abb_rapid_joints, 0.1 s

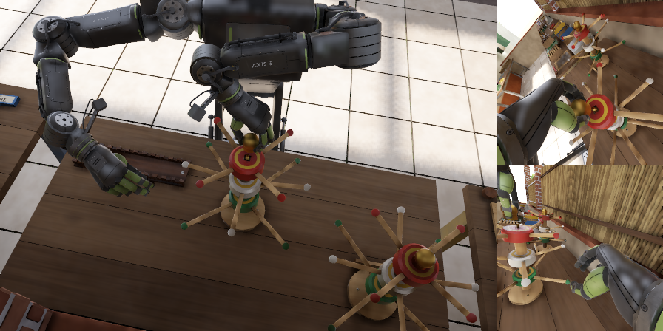R joints 54 80 -59 102 143 -42 -37, 460 -266 270, 1 63 -78, 78 48 40, 30, tips 15 24 124, 23 69 126, 7 69 125, -10 40 66, -21 39 59. L joints 123 -3 -101 90 109 -113 156, 389 -14 353, 0 0 -100, -33 -94 0, 23, tips 15 -28 124, 24 -66 125, 4 -66 125, -11 -43 56, -22 -42 50. Torso joints 427. Base. Camera 893 -44 1073, -52 3 -85, -2 100 5
T_ROB_R: MoveAbsJ [53.6,80.0,-58.5,101.7,142.8,-42.0,-36.7], vmax, fine, tool0;
T_ROB_R: g_MoveTo 30.0;
T_ROB_R: Set_thumb [15.4,24.3,124.3];
T_ROB_R: Set_index [23.3,69.3,125.7];
T_ROB_R: Set_middle [6.7,69.3,125.1];
T_ROB_R: Set_ring [-9.8,40.3,66.0];
T_ROB_R: Set_little [-21.5,39.3,59.4];
T_ROB_L: MoveAbsJ [122.6,-3.2,-100.9,90.3,109.0,-113.3,156.3], vmax, fine, tool0;
T_ROB_L: g_MoveTo 23.3;
T_ROB_L: Set_thumb [15.4,-27.7,124.0];
T_ROB_L: Set_index [24.2,-66.4,125.0];
T_ROB_L: Set_middle [4.1,-65.7,124.8];
T_ROB_L: Set_ring [-10.6,-42.9,56.0];
T_ROB_L: Set_little [-21.9,-42.0,50.4];
Set_torso [427.4];
Set_base [0.0,0.0,0.0];

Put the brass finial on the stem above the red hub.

T_ROB_R: Set_thumb [15.5,25.0,123.5];
T_ROB_R: Set_middle [6.7,68.8,125.1];
T_ROB_R: Set_ring [-9.8,40.3,65.8];
T_ROB_R: Set_little [-21.3,39.3,59.5];
T_ROB_L: MoveAbsJ [122.1,-4.1,-101.5,87.9,107.5,-113.1,154.7], vmax, fine, tool0;
T_ROB_L: g_MoveTo 8.3;
T_ROB_L: Set_thumb [19.6,-68.8,104.0];
T_ROB_L: Set_index [20.4,-42.4,115.0];
T_ROB_L: Set_middle [4.9,-45.7,114.8];
T_ROB_L: Set_ring [-9.9,-42.3,55.9];
T_ROB_L: Set_little [-21.1,-41.1,51.1];
Set_base [-0.1,0.1,0.0];
